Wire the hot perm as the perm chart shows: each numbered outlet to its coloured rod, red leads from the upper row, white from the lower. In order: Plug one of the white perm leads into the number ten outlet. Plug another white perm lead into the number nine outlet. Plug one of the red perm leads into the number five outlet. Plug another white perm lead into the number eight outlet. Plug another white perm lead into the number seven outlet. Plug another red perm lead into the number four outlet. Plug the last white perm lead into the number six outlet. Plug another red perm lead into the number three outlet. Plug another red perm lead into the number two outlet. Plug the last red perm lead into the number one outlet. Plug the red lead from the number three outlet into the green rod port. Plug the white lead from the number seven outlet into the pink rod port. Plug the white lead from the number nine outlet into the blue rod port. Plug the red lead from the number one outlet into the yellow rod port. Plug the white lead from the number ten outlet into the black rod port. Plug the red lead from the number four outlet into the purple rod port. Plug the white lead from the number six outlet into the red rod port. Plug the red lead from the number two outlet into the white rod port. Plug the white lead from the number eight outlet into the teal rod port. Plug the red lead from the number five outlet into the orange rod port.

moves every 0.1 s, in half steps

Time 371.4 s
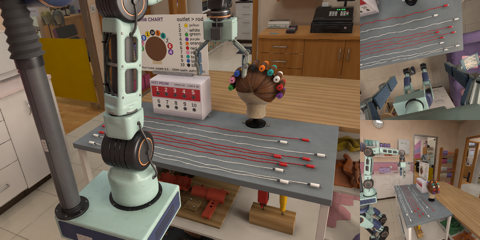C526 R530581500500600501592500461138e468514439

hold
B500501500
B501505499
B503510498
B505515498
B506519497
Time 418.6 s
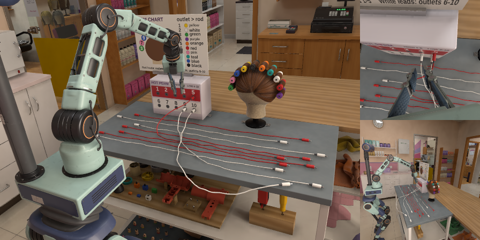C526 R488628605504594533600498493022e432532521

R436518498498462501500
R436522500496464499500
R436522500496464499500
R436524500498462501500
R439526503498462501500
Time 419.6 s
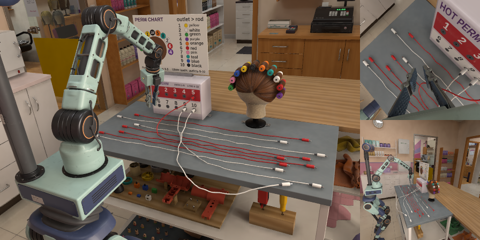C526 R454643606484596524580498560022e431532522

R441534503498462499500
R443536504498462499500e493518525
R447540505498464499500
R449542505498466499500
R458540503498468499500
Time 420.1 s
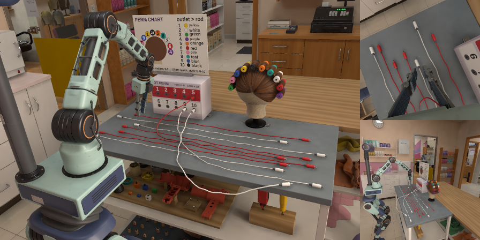C526 R439654607478596515555500584022e430537528

R466538503498474499500
R477536502500486500500
R487530501500494500500
R496516499
hold
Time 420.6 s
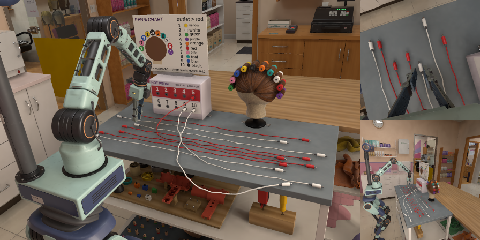C526 R435661608477597512546500589022e430542532

R500500500
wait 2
R500514500
R499526502500498500500
R499530502
R499524502
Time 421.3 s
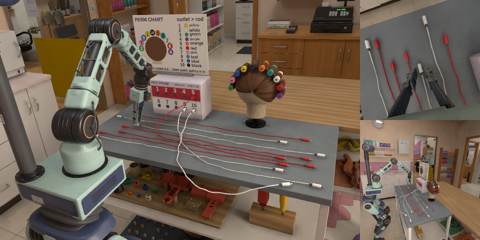C526 R435666608477597511545500589022e431544534

R500520500
R500518500
R500514500
R500510500
hold
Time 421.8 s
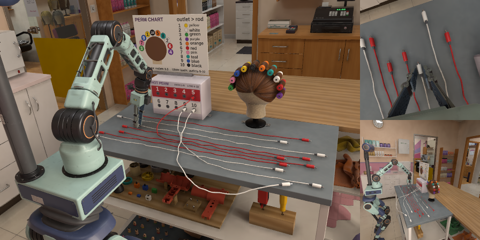C526 R435670608477597512545500589022e432546536

hold
R500504500500498500490
R500504500500498500490
R500504500499500502490
R499504498499500502493
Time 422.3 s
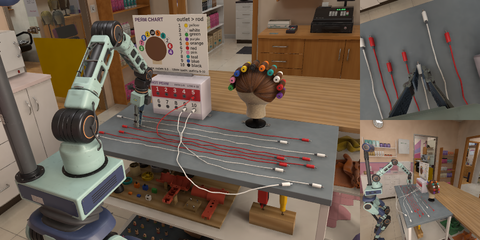C526 R435670608477597512545500589013e432546536

R499504498500500500494
R499504498498500499494
R499504498498500499494
hold
hold
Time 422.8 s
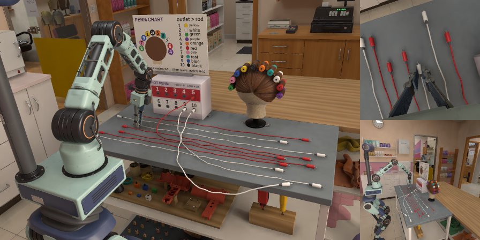C526 R435670608477597512545500589012e432546536

hold
R502484499500506500500
R509468498500514500500
R513466497500524500500
R515476498498532501500
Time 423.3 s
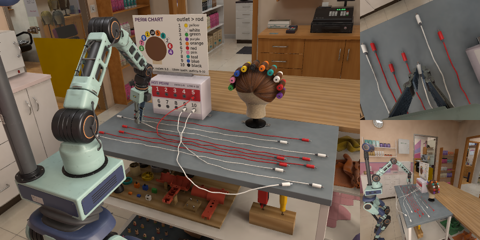C526 R437664608479596515557500582012e431543533

R519482499498536499500
R524486496498536499500
R524488496500536500500
R524492496500536500500e484486492
R526494496501536498500e481490493
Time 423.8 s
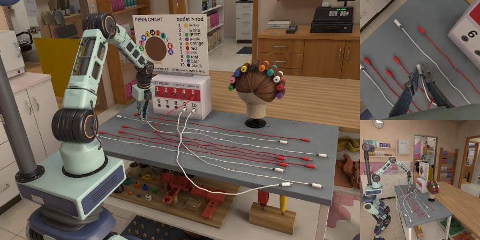C526 R442661607484597521580500561012e428539530

R526496495501536498500e485492494
R526498495500536500500
R526498495498538499500
R526500496498538499500
R526500496500536500500
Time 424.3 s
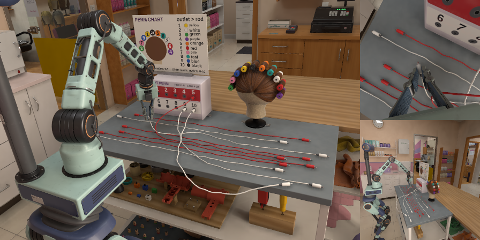C526 R450660606492597525596500529012e424537529

R526502495500536500500
R528502495501536498500
R526504495501536498500
R526504495500536500500
R526504495498536499500
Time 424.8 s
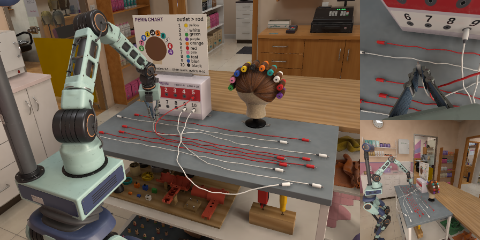C526 R458661604502597526600500491012e421537530

R526504495498536499500
R526504495501536498500
R526506495501536498500
R522506495500530500500
R519504497500524500500
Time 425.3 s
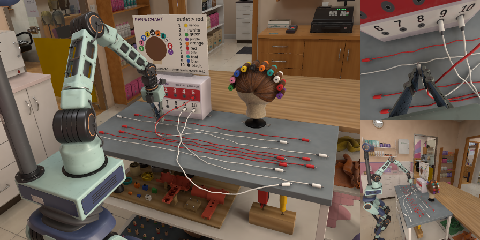C526 R464662603510597524593500462012e416539532

R520502495500516500500
R522502495
R515502498500502500500
hold
hold
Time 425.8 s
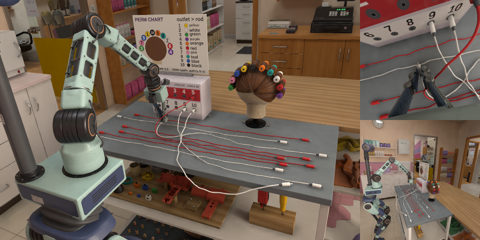C526 R468663602511597523589500455012e417540533

hold
hold
hold
hold
hold
hold
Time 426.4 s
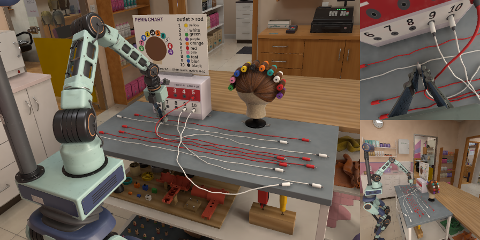C526 R468663602511597523589500455012e417540533

R513490514
R527480530e502516515
R535478540
R535480548
R533486548
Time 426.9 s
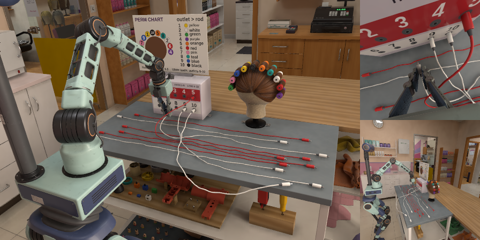C526 R474658610511597523590500455012e419545537

R528494543
R520498534
R514500526
R511500521
R510500517
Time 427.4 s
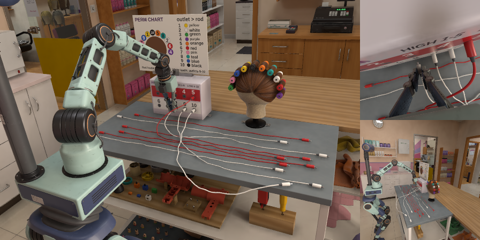C526 R479657619511597523590500455012e422551542

R508500517
R507500514
R507500514502502499500
R508500517
R511498520504500499500
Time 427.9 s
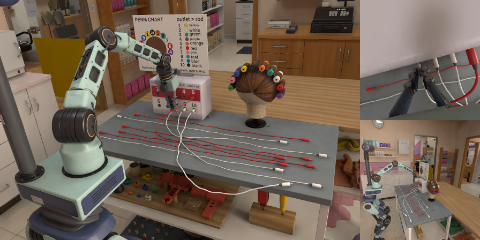C526 R481657622512597523589500455012e424554544

R513498522
R511498520505500497500
hold
hold
hold
R510498517
